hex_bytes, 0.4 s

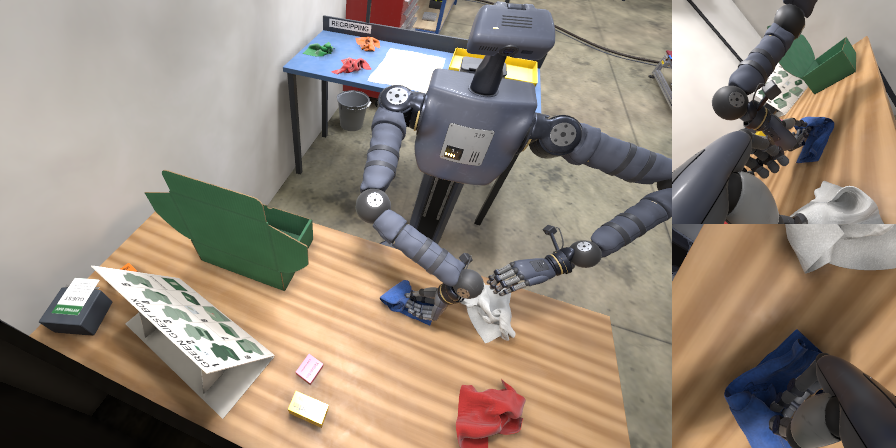R 250 914 482, -78 51 35, 47 86 -21, 0, tips 15 35 125, 21 51 126, 4 51 126, -12 47 122, -28 49 109. L 501 844 494, -42 91 -8, 89 43 15, 56, tips 15 -12 124, 21 -83 125, 4 -83 125, -13 -83 122, -28 -84 109. Base. Camera 962, 2 76 65, 100 -2 0

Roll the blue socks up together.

80D8967A75C18017F7FFF8008008008008008008008008008008008008008008008008008008008008006A2800800800800800800800800800800800800800800800800800800
